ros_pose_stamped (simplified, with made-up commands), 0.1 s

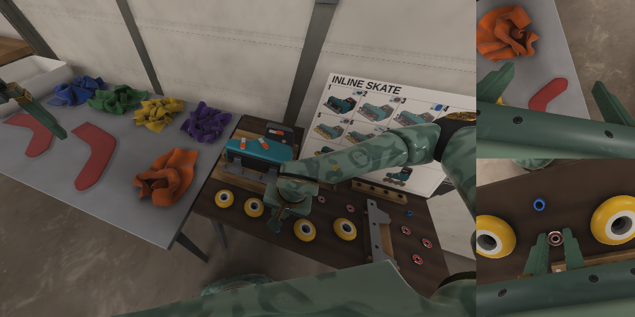R 314 -162 813, 1 -1 -100, 49 87 0, 21. L 398 320 1109, 0 0 -100, -45 89 0, 110. Base. Camera 159 -12 1316, 60 -10 -80, -16 -99 0
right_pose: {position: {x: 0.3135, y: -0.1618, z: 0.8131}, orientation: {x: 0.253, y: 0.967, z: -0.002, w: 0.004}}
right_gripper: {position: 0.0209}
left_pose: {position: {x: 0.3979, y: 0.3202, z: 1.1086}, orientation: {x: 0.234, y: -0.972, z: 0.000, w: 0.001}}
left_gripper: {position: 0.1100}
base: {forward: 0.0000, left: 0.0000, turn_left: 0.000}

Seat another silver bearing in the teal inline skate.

right_pose: {position: {x: 0.3161, y: -0.1606, z: 0.8277}, orientation: {x: 0.253, y: 0.968, z: -0.002, w: 0.004}}
right_gripper: {position: 0.0000}
left_pose: {position: {x: 0.3980, y: 0.3203, z: 1.1085}, orientation: {x: 0.234, y: -0.972, z: 0.000, w: 0.002}}
base: {forward: 0.0000, left: -0.0001, turn_left: 0.000}
